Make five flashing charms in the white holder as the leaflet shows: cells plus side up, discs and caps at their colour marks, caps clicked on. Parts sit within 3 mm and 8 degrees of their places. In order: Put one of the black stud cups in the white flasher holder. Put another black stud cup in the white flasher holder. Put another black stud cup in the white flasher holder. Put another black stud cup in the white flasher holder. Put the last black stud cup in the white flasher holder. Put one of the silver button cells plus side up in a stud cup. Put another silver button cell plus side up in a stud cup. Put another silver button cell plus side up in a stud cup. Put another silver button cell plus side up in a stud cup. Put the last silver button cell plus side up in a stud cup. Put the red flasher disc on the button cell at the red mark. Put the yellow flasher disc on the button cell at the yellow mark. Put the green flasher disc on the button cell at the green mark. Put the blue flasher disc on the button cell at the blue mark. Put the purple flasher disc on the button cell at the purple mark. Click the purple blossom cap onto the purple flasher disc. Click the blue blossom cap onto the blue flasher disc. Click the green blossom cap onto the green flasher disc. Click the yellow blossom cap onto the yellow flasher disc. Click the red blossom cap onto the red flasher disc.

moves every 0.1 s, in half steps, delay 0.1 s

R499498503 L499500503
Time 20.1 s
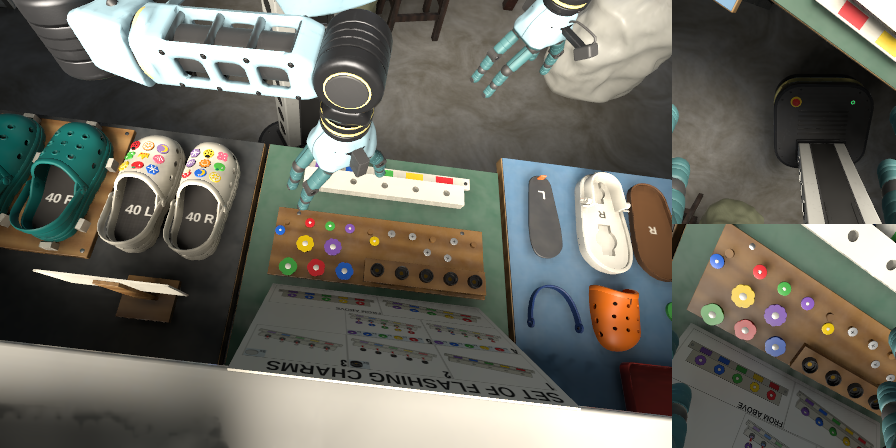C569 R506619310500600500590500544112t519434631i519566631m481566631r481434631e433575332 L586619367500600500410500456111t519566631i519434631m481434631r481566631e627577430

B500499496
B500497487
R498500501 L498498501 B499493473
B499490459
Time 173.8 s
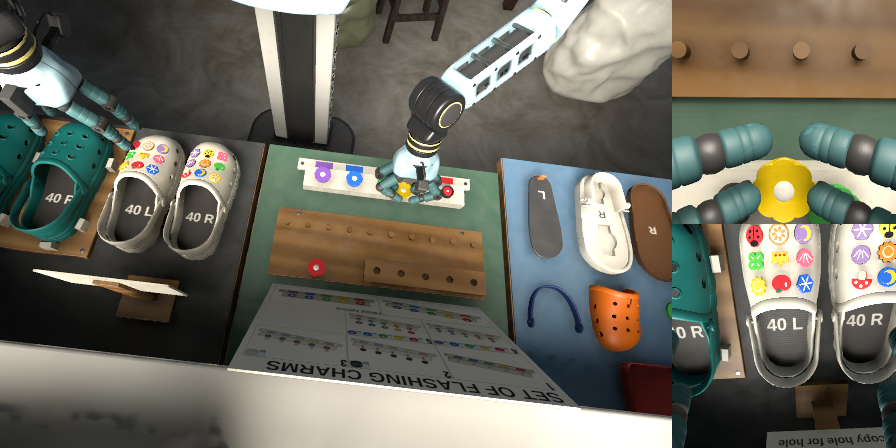C569 R410619329500600500599500484112t519434631i519566631m481566631r481434631e363575389 L543664322496594466401500511011t519514606i519487606m481480609r481520609e602590391

L532514518
hold
hold
hold
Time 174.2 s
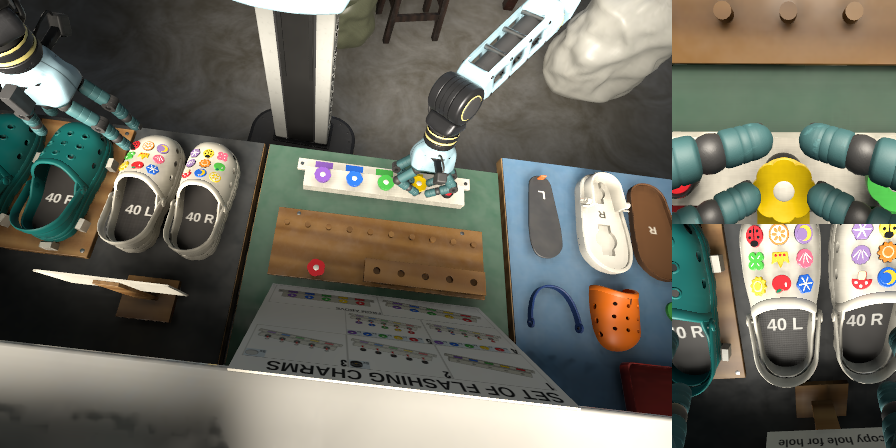C569 R410619329500600500599500484112t519434631i519566631m481566631r481434631e363575389 L553666327496594466401500511011t519514606i519487606m481480609r481520609e603589399

hold
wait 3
L498502501
L498506501
L498512501
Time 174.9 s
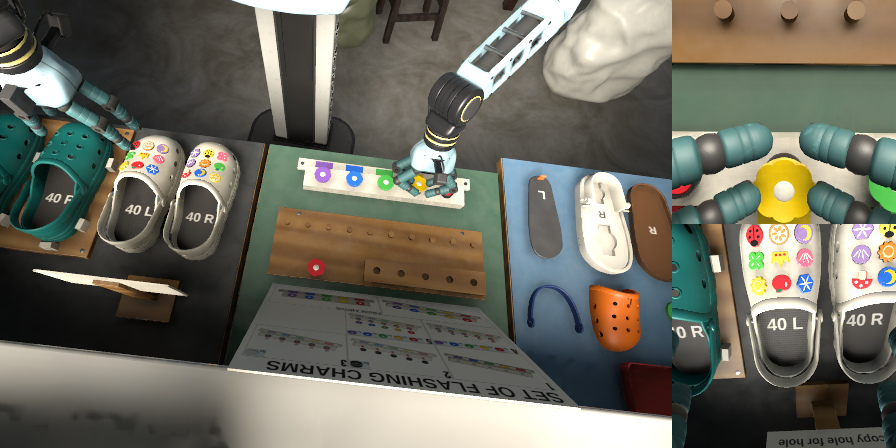C569 R410619329500600500599500484112t519434631i519566631m481566631r481434631e363575389 L553667327497594467401500511011t519514606i519487606m481480609r481520609e603589399

L501516502
L501520502
L501522502
L499518503
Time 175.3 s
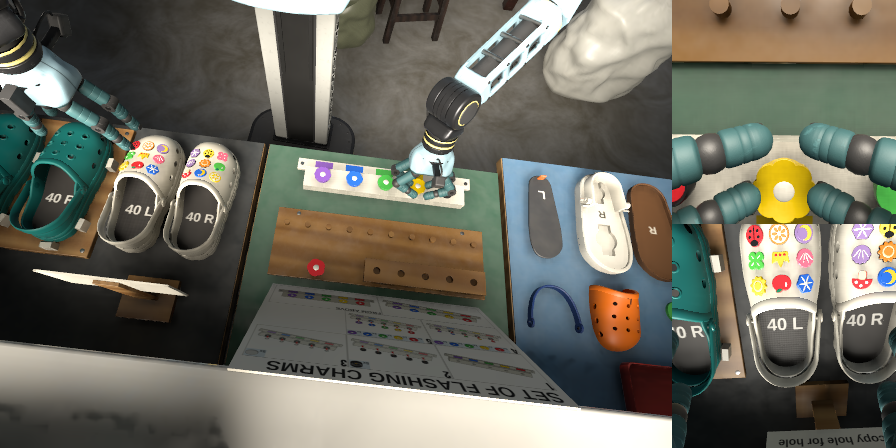C569 R410619329500600500599500484112t519434631i519566631m481566631r481434631e363575389 L553669327497594467401500511011t519514606i519487606m481480609r481520609e603590398

L499516503
L501508502
L501500502
hold
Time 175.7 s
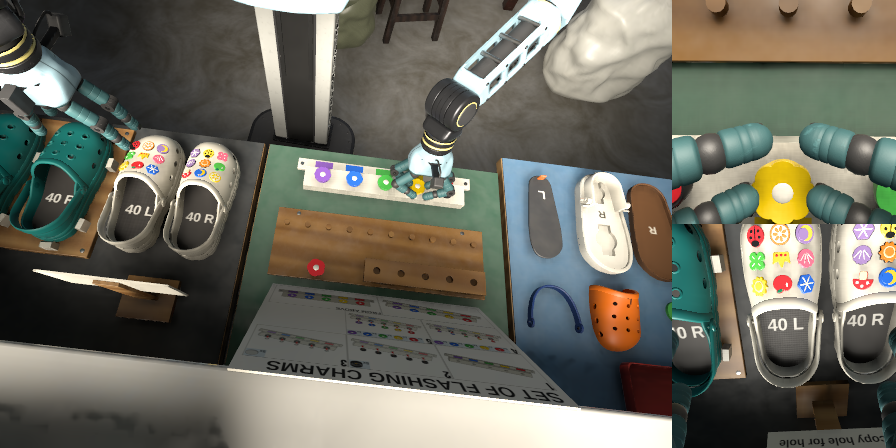C569 R409619329500600500599500484112t519434631i519566631m481566631r481434631e363575389 L553670327497594467401501511011t519514606i519487606m481480608r481520608e603590397

hold
hold
hold
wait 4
L499498503t500501500m500507497r500493497
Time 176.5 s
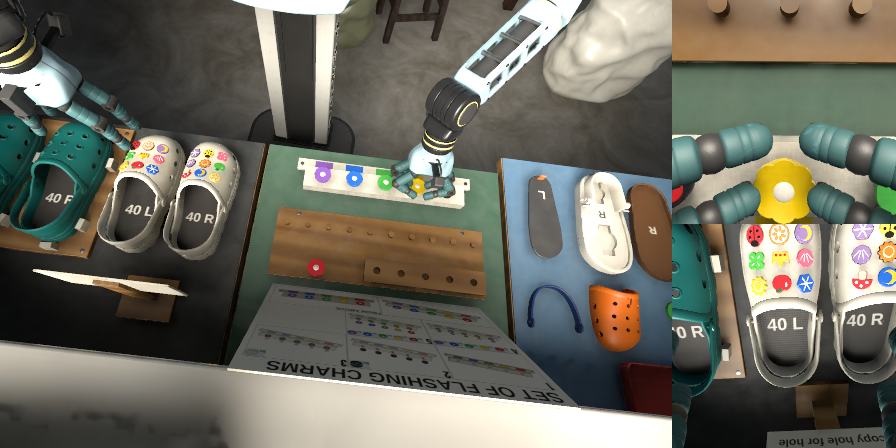C569 R409619329500600500599500484112t519434631i519566631m481566631r481434631e363575389 L553669327497594467401500511011t519514606i519487606m481480609r481520608e603590398

Lt500504502i500496502m500503499r500497499
L501496502t500508502i500490503m500497500r500502500
Lt500509503i500489504m500495501r500505501
Li500492502m500495501
Lt500503501
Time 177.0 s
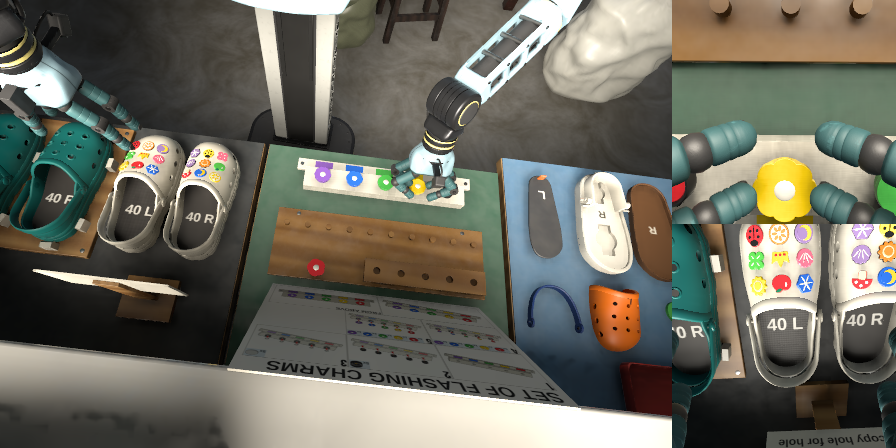C569 R410619329500600500599500484112t519434631i519566631m481566631r481434631e363575389 L553669327497594467401500511028t519523609i519478609m481477609r481523609e603590398

Li500498500
L498498501
L497488502
L490478495
L462478471
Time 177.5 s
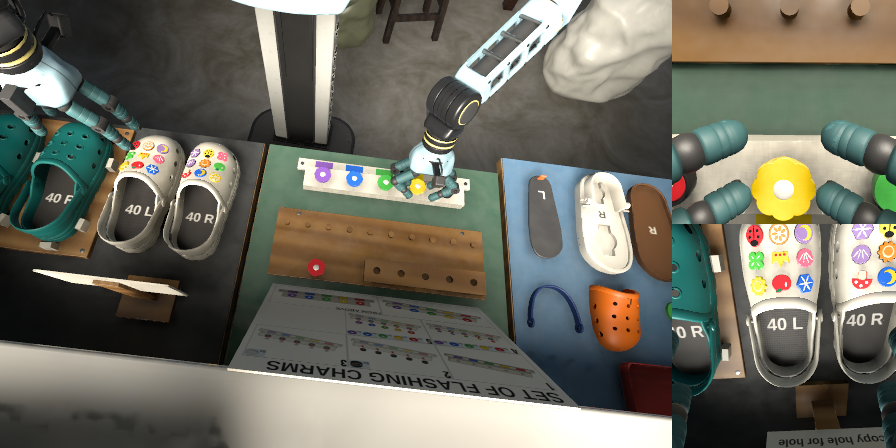C569 R410619329500600500599500484112t519434631i519566631m481566631r481434631e363575389 L553668327497594467401500511033t519525610i519476609m481475610r481525609e603590398

L430486446
L406496425e460512370
L398500419e444506363
L397498417
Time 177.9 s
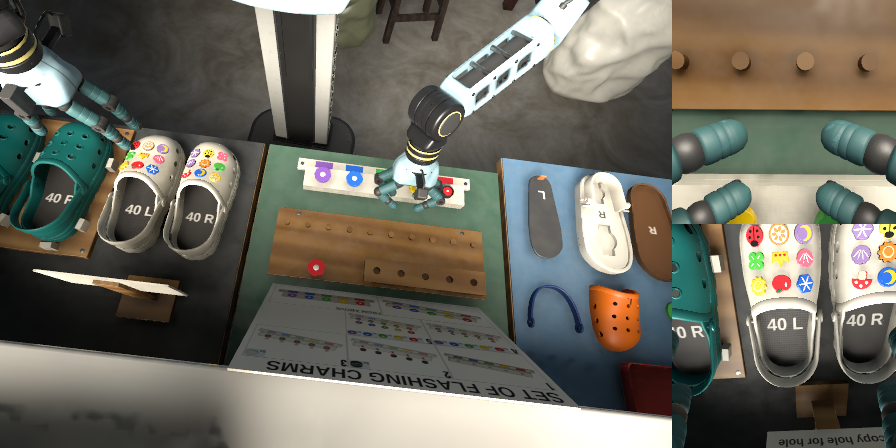C569 R410619329500600500599500484112t519434631i519566631m481566631r481434631e363575389 L541666318497594467401500511033t519525610i519475609m481475610r481525609e600591386

L396498420
L396496420
L396498420
L397498417
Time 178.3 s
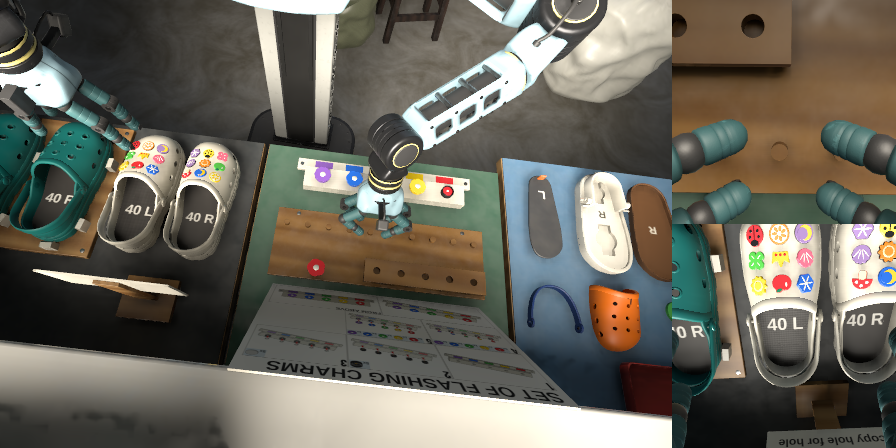C569 R410619329500600500599500484112t519434631i519566631m481566631r481434631e363574389 L526666306497594467401501511033t519525610i519475609m481475610r481525609e588592365

L397500417
L397502417
L401508424
L424520443
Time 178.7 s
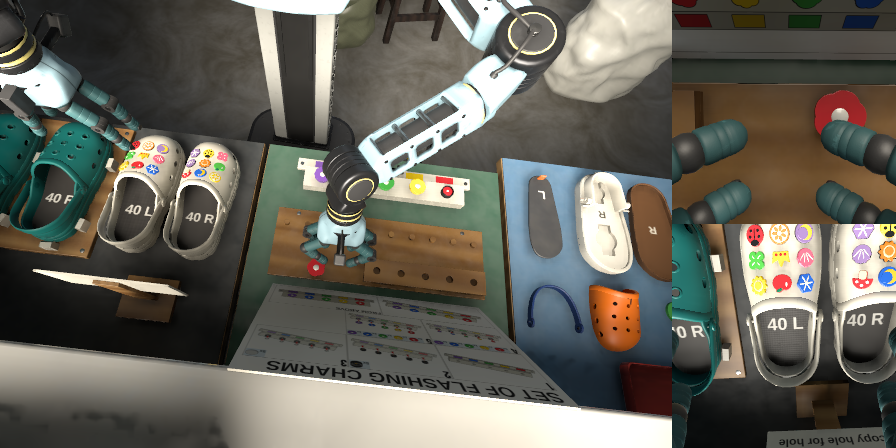C569 R409619329500600500599500484112t519434631i519566631m481566631r481434631e363574389 L506667289497595468401501511033t519525610i519475609m481475610r481525609e571594351

L452530463
L478526483
hold
hold
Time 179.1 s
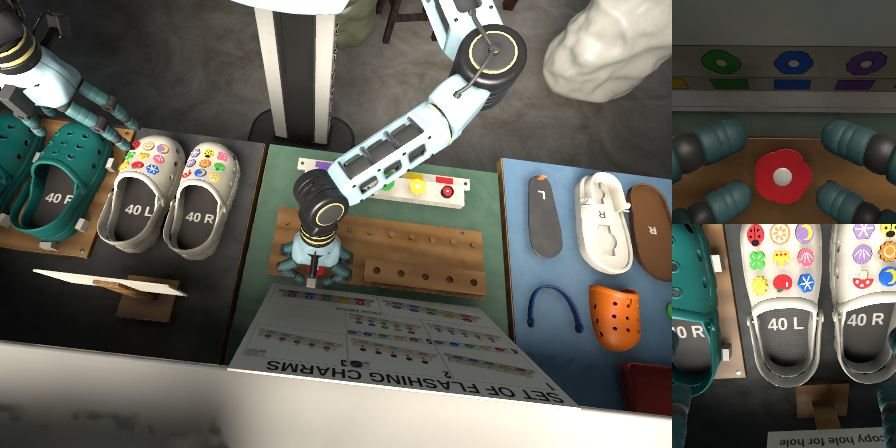C569 R409619329500600500599500484112t519434631i519566631m481566631r481434631e363574389 L498671283497595468401501511033t519525610i519475609m481475610r481525609e559597345

hold
hold
L503506501
L504514502
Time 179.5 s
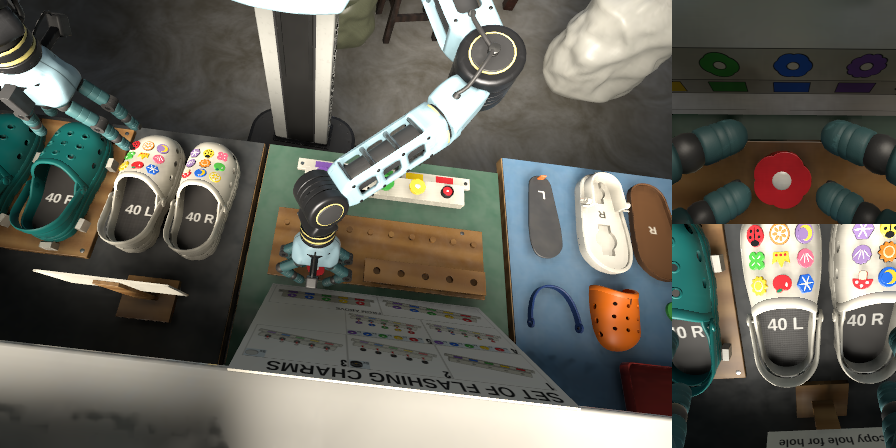C569 R409619329500600500599500484112t519434631i519566631m481566631r481434631e363574389 L498671283497594467401500511033t519525610i519475609m481475610r481525609e559597345

L504518502
L501518502
L501512502
hold
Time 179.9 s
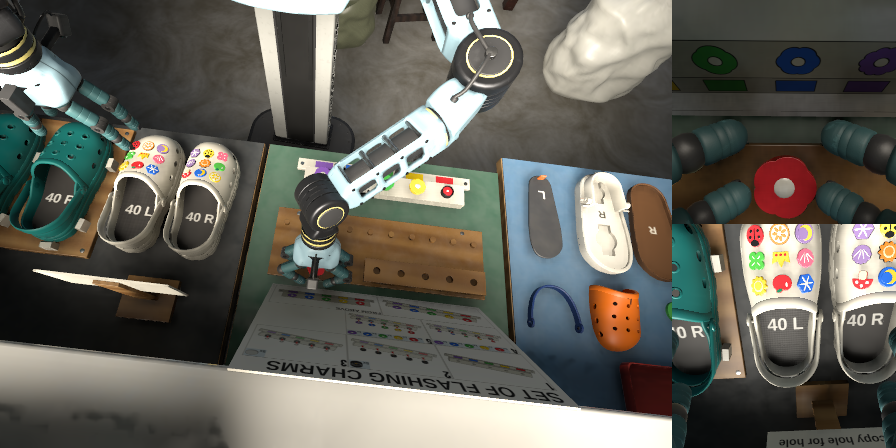C569 R409619329500600500599500484112t519434631i519566631m481566631r481434631e363574389 L498674282497594467401500511033t519525610i519475609m481475610r481525609e558598345

hold
hold
L501500502t500495500i500506500m500505500r500494500
Lt500489500i500511500m500511500r500488500
L500502500t500493500i500506500m500507500r500493500
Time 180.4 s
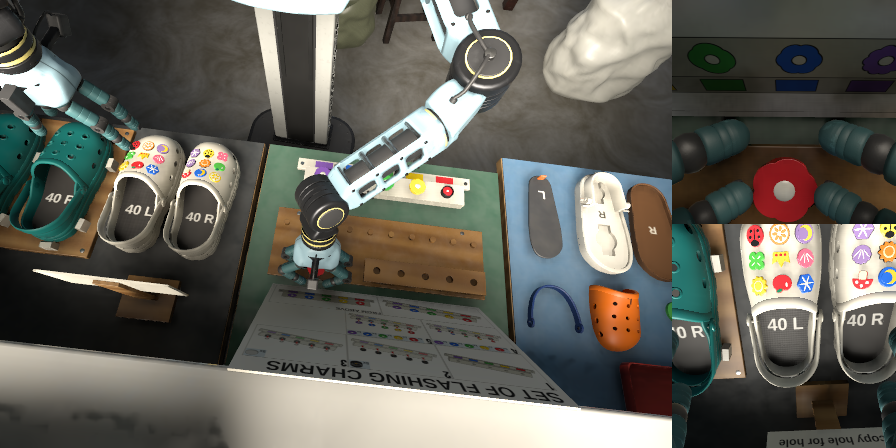C569 R409619329500600500599500484112t519434631i519566631m481566631r481434631e363574389 L498675283497594467401500511027t519522610i519478609m481477610r481522610e558599345

Lt500500498i500501498m500502497r500499497
Lt500497498i500505497m500508496r500493496
Lt500496498i500506497m500508496r500492496
L501502502t500495499i500507498m500509497
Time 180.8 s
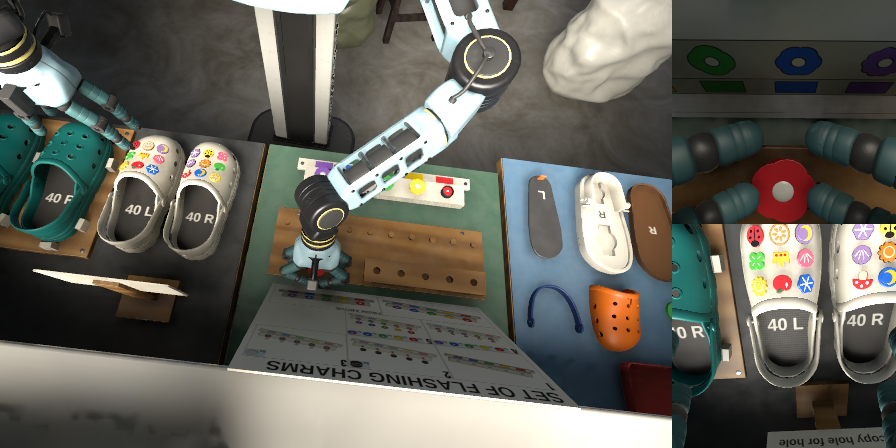C569 R409619329500600500599500484112t519434631i519566631m481566631r481434631e363574389 L498675282497594467401500511018t519517608i519483608m481480609r481520609e558599345

Lt500497499i500504498m500510496r500491496
hold
L501500502t500499499
L502480503e504486500
L509458507e514474501
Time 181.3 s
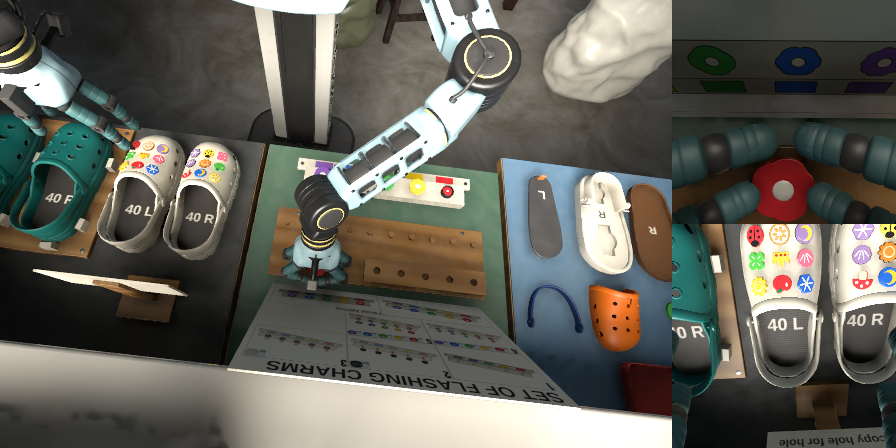C569 R409619329500600500599500484112t519434631i519566631m481566631r481434631e363574389 L498675282497594467401500511006t519512607i519490605m481480609r481520609e558599345

L531442521
L559442537
L585460552r500490495
L599480560
